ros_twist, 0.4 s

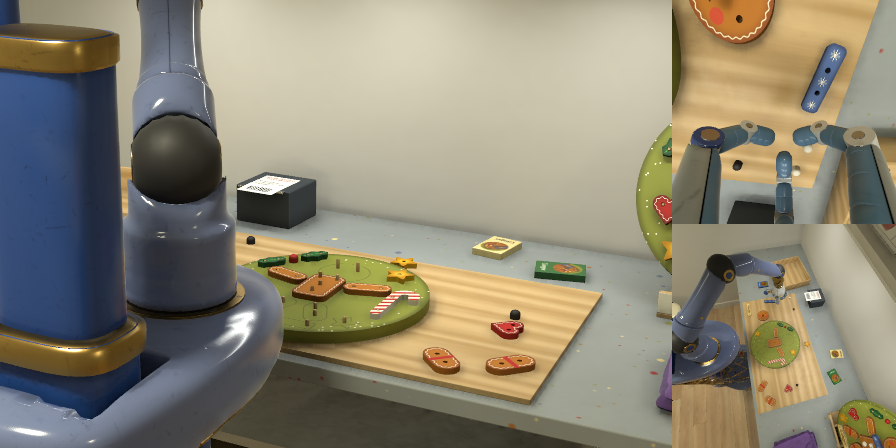R 539 305 63, -1 -1 -100, 37 93 -1, 23, tips 0 -20 133, 17 9 132, -16 10 132. Base. Camera -1008 -715 650, 86 41 -30, 43 -90 2

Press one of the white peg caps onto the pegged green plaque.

twist: {linear: {x: 0.092, y: 0.106, z: -0.031}, angular: {x: 0.00, y: -0.01, z: 0.07}}
gripper: {position: 0.023}
thumb: {thumb_x: 0.000, thumb_y: 0.000, thumb_z: 0.000}
index: {index_x: 0.000, index_y: 0.000, index_z: 0.000}
middle: {middle_x: 0.000, middle_y: 0.000, middle_z: 0.000}
cmd_vel: {linear: {x: 0.000, y: 0.000}, angular: {z: 0.000}}
